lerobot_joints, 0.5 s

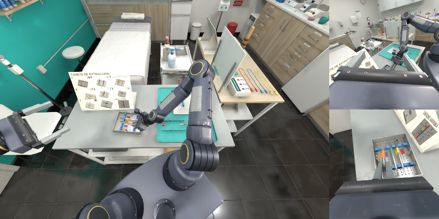R joints 30 58 31 126 2 -25 107, 452 -55 89, 50 54 -67, 73 -68 0, 9. L joints 11 8 -14 110 63 85 40, 413 175 436, 25 -96 -16, -94 -20 -27, 110. Torso joints 585. Base. Head -32 55. Camera 34 -37 788, 49 -30 -82, -52 -85 0
{"right_j1.pos": 30.0, "right_j2.pos": 57.6, "right_j3.pos": 31.2, "right_j4.pos": 126.0, "right_j5.pos": 2.3, "right_j6.pos": -25.2, "right_j7.pos": 106.8, "right_grip.pos": 8, "left_j1.pos": 10.7, "left_j2.pos": 7.8, "left_j3.pos": -14.1, "left_j4.pos": 109.7, "left_j5.pos": 62.9, "left_j6.pos": 84.6, "left_j7.pos": 40.1, "left_grip.pos": 100, "t1.pos": 585.1, "forward.pos": 0.0, "left.pos": 0.0, "turn_left.pos": 0.0, "pan.pos": -31.6, "tilt.pos": 55.2}

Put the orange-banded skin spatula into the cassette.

{"right_j1.pos": 25.0, "right_j2.pos": 62.9, "right_j3.pos": 30.2, "right_j4.pos": 118.0, "right_j5.pos": 3.3, "right_j6.pos": -19.6, "right_j7.pos": 103.1, "right_grip.pos": 0, "left_j1.pos": 10.6, "left_j2.pos": 7.7, "left_j3.pos": -14.0, "left_j4.pos": 109.7, "left_j5.pos": 62.9, "left_j6.pos": 84.7, "left_j7.pos": 40.4, "left_grip.pos": 100, "t1.pos": 583.7, "forward.pos": 0.0, "left.pos": -0.1, "turn_left.pos": 0.0, "pan.pos": -31.6, "tilt.pos": 55.2}
